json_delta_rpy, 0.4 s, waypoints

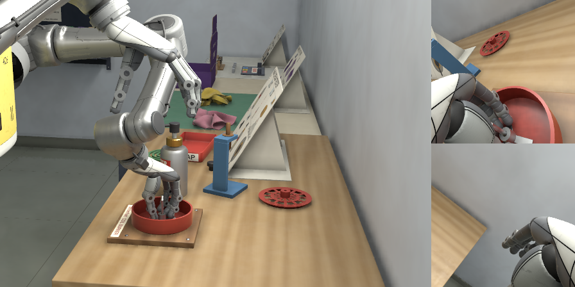R 524 -332 361, 0 0 -100, 100 1 0, 104, tips 9 -10 133, 25 112 135, 7 113 135, -11 113 131. L 498 -23 37, 0 0 -100, -71 -70 0, 23, tips 15 -30 134, 26 -70 136, 7 -70 135, -11 -65 131. Base. Camera 655 -1253 577, -3 96 -29, 100 4 3

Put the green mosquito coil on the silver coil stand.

{"right": {"position": {"x": -0.1, "y": -0.1, "z": 0.0}}, "left": {"position": {"x": 0.8, "y": 0.2, "z": 41.9}, "rotation": {"roll": -0.3, "pitch": -0.3, "yaw": -5.2}, "grip": 0.36, "thumb": {"thumb_x": -1.4, "thumb_y": 7.1, "thumb_z": 0.0}, "index": {"index_x": -0.5, "index_y": -9.3, "index_z": 0.0}, "middle": {"middle_x": 0.0, "middle_y": -9.4, "middle_z": 0.0}, "ring": {"ring_x": 0.0, "ring_y": -14.1, "ring_z": 0.0}}}
